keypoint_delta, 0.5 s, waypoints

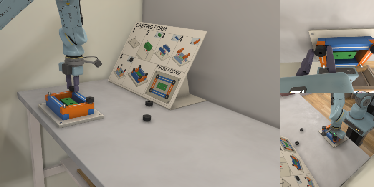R -228 322 1013, 0 100 0, 72 0 -69, 36. Camera 390, 1 31 95, 100 -4 0

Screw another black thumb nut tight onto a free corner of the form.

R500500504524499473476500527
